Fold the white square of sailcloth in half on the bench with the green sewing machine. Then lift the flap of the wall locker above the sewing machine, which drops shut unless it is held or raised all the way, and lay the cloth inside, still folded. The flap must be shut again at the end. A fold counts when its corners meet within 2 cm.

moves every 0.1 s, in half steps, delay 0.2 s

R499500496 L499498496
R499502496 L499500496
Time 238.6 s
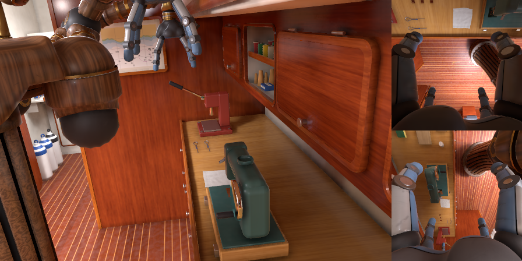C520 R479517449500600500424500565196t500390679i609500679m500609679r391500679e410498506 L474544591500600500576500435195t500610679i610500679m500390679r390500679e373501585

R501508494e504512502 L500506497e507512499
R501516494e504520502 L500514497e507520499
R500524497e504528502 L501522494e507530499
R500530497e505536503 L501530494e507536499
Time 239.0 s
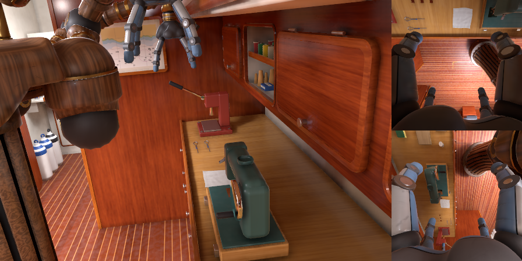C520 R479520449500600500424500565196t500390679i609500679m500609679r391500679e410500506 L474547591500600500576500435195t500610679i610500679m500390679r390500679e373503585

R499538496e505544503 L500538497e507544499
R501546494e504548505 L500544497e506548501
R501552494e502550506 L499550496e505552503
R499546496e502548503 L499546496e504548502
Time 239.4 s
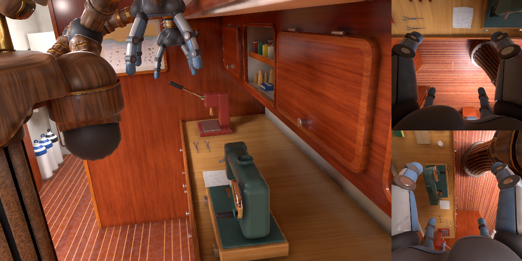C520 R479529449500600500424500565196t500390679i609500679m500609679r391500679e410508506 L474556591500600500576500435195t500610679i610500679m500390679r390500679e373511585

R499542496e502546503 L501542494e506546501
R501540494e502544503 L501538494e507544499
R502542496e505546503 L501538494e507544499
R500542497e505546503 L500540497e507546499
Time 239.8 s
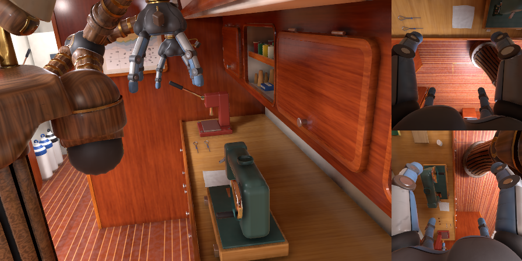C520 R479538449500600500424500565196t500390679i609500679m500609679r391500679e410518506 L474565591500600500576500435195t500610679i610500679m500390679r390500679e373520586

R500538497e504544502 L500538497e507544499
R499540496e502544503 L500538497e506544501
R499540496e502544503 L499538496e506544501
R501538494e504542502 L499538496e506544501
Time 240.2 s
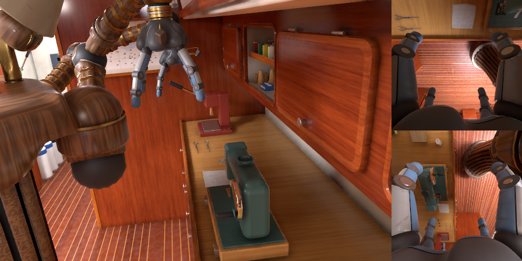C520 R479548449500600500424500565196t500390679i609500679m500609679r391500679e410527506 L474575591500600500576500435195t500610679i610500679m500390679r390500679e373529586

R501536494e504542502 L499536496e507542499
R499540496e504544502 L502538496e507544499
R500540497e502546503 L502538496e507544499
R500542497e504546505 L499540496e506546501
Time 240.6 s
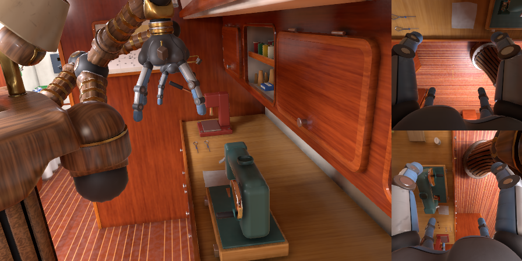C520 R479555449500600500424500565196t500390679i609500679m500609679r391500679e410535506 L474583591500600500576500435195t500610679i610500679m500390679r390500679e373538586

R499540496e505544503 L499538496e506544501
R501538494e504542502 L500536497e506542501
R502536496e504540502 L500534497e507542499
R500538497e502542503 L499538496e506542501
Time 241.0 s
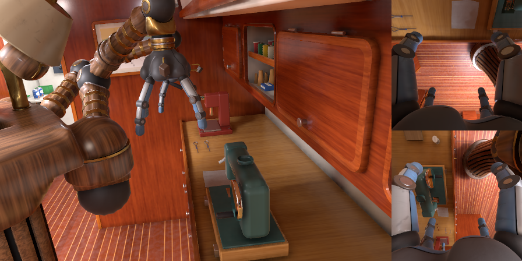C520 R479565449500600500424500565196t500390679i609500679m500609679r391500679e410544507 L474593591500600500576500435195t500610679i610500679m500390679r390500679e373547586

R499538496e502542503 L499536496e506542501
R499538496e504542502 L500536497e506542501
R499538496e504542502 L500536497e507542499
R500538497e504542502 L501536494e506542498
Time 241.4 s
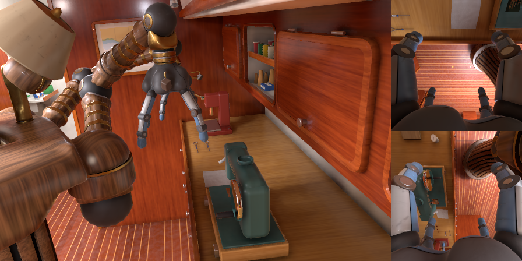C520 R479574449500600500424500565196t500390679i609500679m500609679r391500679e410553507 L474601591500600500576500435195t500610679i610500679m500390679r390500679e373556586

R502538496e504542502 L501536494e504542499
R501540494e504544502 L500540497e506544501
R499540496e504544502 L500540497e506544501
R500538497e502544503 L500538497e506544501
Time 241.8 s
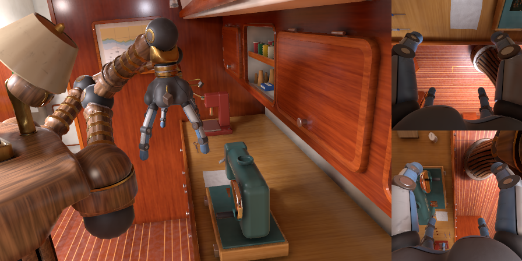C520 R479581448500600500424500565196t500390679i609500679m500609679r391500679e410561506 L474609590500600500576500435195t500610679i610500679m500390679r390500679e373564586

R500536497e504542502 L499534496e506542501
R499532496e503538500 L499530496e506540498
R499524496e504532499 L500522497e508534497
R500516497e506522501 L500514497e508522497
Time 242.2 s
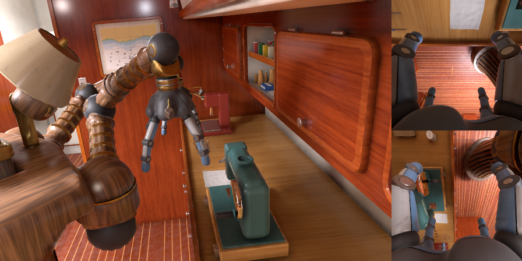C520 R479590449500600500424500565196t500390679i609500679m500609679r391500679e410570506 L474618590500600500576500435195t500610679i610500679m500390679r390500679e373573586

Le504512499
hold
hold
hold
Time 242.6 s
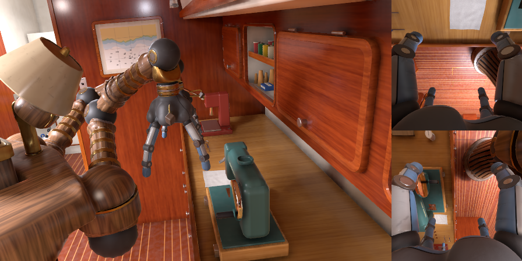C520 R479591449500600500424500565196t500390679i609500679m500609679r391500679e410572506 L474619591500600500576500435195t500610679i610500679m500390679r390500679e373575585

Ri504500499r496500499
Ri514500494r486500494
Ri521500489r479500489
Ri524500486r476500486
